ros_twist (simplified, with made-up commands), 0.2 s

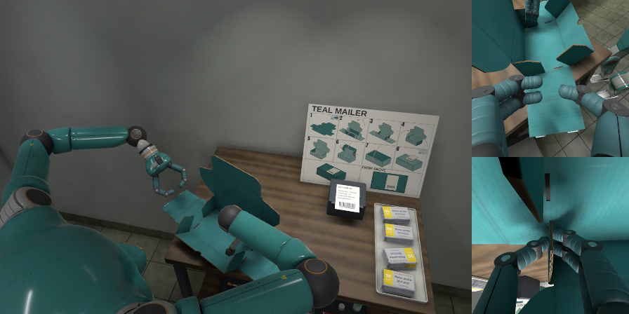R 504 -98 834, 43 1 -90, -2 100 1, 0, tips 0 -8 144, 12 7 147, -12 5 146. L 464 205 907, 0 -77 -64, -96 19 -23, 20, tips 0 19 130, 12 -18 131, -12 -18 131. Base. Camera -24 -545 1791, 55 52 -65, 66 -75 -6

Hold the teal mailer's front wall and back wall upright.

right_twist: {linear: {x: 0.000, y: 0.000, z: 0.000}, angular: {x: 0.00, y: 0.00, z: 0.00}}
right_gripper: {position: 0.000}
right_thumb: {thumb_x: 0.000, thumb_y: 0.000, thumb_z: 0.000}
right_index: {index_x: 0.000, index_y: 0.000, index_z: 0.000}
right_middle: {middle_x: 0.000, middle_y: 0.000, middle_z: 0.000}
left_twist: {linear: {x: -0.001, y: 0.027, z: -0.024}, angular: {x: -0.29, y: 0.48, z: 0.40}}
left_gripper: {position: 0.020}
left_thumb: {thumb_x: 0.000, thumb_y: 0.000, thumb_z: 0.000}
left_index: {index_x: 0.000, index_y: 0.000, index_z: 0.000}
left_middle: {middle_x: 0.000, middle_y: 0.000, middle_z: 0.000}
cmd_vel: {linear: {x: 0.000, y: 0.000}, angular: {z: 0.00}}
